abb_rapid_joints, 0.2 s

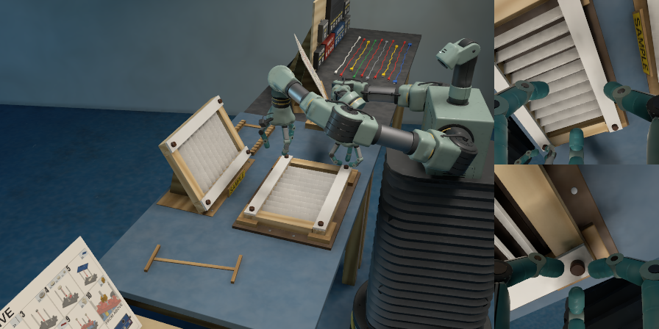R joints 83 21 -77 125 -136 129 37, 360 -49 888, 0 0 -100, -94 -35 0, 29, tips 0 -23 134, 19 11 134, -19 11 134. L joints 109 18 -94 66 -117 123 3, 587 121 1029, 0 1 -100, 100 -4 0, 68, tips 0 42 147, 37 -21 146, -36 -21 146. Torso joints 279. Base. Camera 381 1732 1886, 17 -85 -50, -98 -19 0
T_ROB_R: MoveAbsJ [82.7,20.8,-76.7,125.3,-135.9,128.9,37.0], vmax, fine, tool0;
T_ROB_R: g_MoveTo 28.8;
T_ROB_R: Set_thumb [0.0,-23.1,134.4];
T_ROB_R: Set_index [18.9,11.0,133.6];
T_ROB_R: Set_middle [-19.3,11.0,133.6];
T_ROB_L: MoveAbsJ [109.0,18.5,-94.1,66.1,-117.2,123.1,3.4], vmax, fine, tool0;
T_ROB_L: g_MoveTo 68.2;
T_ROB_L: Set_thumb [0.0,42.0,146.7];
T_ROB_L: Set_index [36.8,-21.3,146.3];
T_ROB_L: Set_middle [-36.1,-21.0,146.1];
Set_torso [278.9];
Set_base [0.0,0.0,0.0];

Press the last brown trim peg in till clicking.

T_ROB_R: MoveAbsJ [86.1,20.0,-73.9,126.0,-132.4,131.4,37.7], vmax, fine, tool0;
T_ROB_R: g_MoveTo 50.0;
T_ROB_R: Set_thumb [0.0,-33.2,134.6];
T_ROB_R: Set_index [29.4,16.9,134.1];
T_ROB_R: Set_middle [-27.9,16.0,133.9];
T_ROB_L: MoveAbsJ [109.1,18.6,-94.0,66.5,-117.3,123.1,3.6], vmax, fine, tool0;
T_ROB_L: Set_thumb [0.0,41.5,146.6];
T_ROB_L: Set_index [37.2,-21.2,146.4];
T_ROB_L: Set_middle [-36.0,-21.0,146.2];
